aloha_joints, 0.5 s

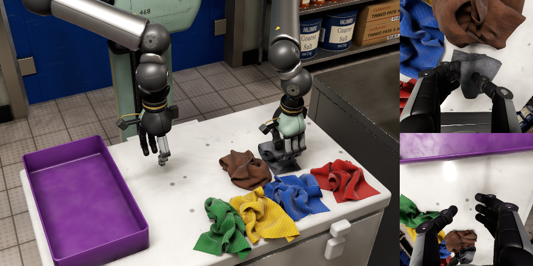R joints 115 28 -121 89 -72 22 -32, 588 -202 971, -1 0 -100, -100 1 1, 34, tips 0 -26 145, 23 25 147, 0 25 147, -23 25 147. L joints 102 8 -125 55 -73 32 140, 649 142 908, -10 1 -100, -99 -6 10, 21, tips 0 19 145, 23 -19 147, 0 -19 147, -23 -19 147. Torso joints 715. Base. Camera 1524 -527 1780, -72 34 -60, 43 90 0
[1.784, 0.138, -2.183, 0.962, -1.275, 0.565, 2.444, 0.17, 0.000, 0.019, 0.145, 0.023, -0.019, 0.147, 0.000, -0.019, 0.147, -0.023, -0.019, 0.147, 2.005, 0.496, -2.119, 1.549, -1.251, 0.390, -0.555, 0.27, 0.000, -0.026, 0.145, 0.023, 0.025, 0.147, 0.000, 0.025, 0.147, -0.023, 0.025, 0.147, 0.715, 0.000, 0.000, 0.000]

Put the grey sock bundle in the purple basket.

[1.787, 0.140, -2.175, 0.969, -1.264, 0.539, 2.456, 0.21, 0.000, 0.023, 0.145, 0.023, -0.021, 0.147, 0.000, -0.021, 0.147, -0.023, -0.021, 0.147, 2.005, 0.496, -2.119, 1.549, -1.251, 0.390, -0.555, 0.27, 0.000, -0.026, 0.145, 0.023, 0.025, 0.147, 0.000, 0.025, 0.147, -0.023, 0.024, 0.147, 0.715, 0.000, 0.000, 0.000]
